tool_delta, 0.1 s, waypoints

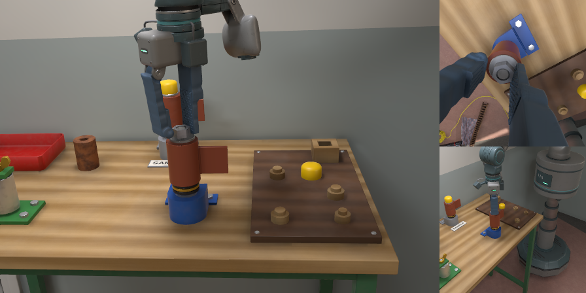R -62 255 701, 1 100 -1, 80 0 60, 33. Camera 399, -2 39 92, 100 5 0

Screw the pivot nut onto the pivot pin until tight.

R501500500500500501467
